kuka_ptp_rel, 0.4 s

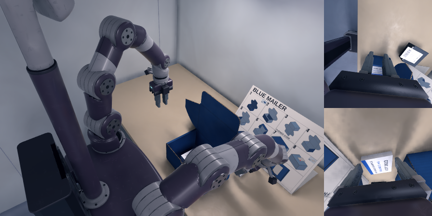R joints 0 68 24 44 37 52 -117, 574 -81 33, -3 47 -88, -100 -5 1, 94. L joints 19 5 26 109 0 40 -110, 367 296 246, -1 0 -100, 100 0 -1, 28. Torso joints 807. Base. Camera -62 -437 951, 38 65 -66, 85 -53 -3

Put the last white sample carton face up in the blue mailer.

R: PTP_REL {A1 -0.37, A2 1.39, A3 -0.11, A4 -0.82, A5 0.32, A6 -0.52, A7 -0.09}
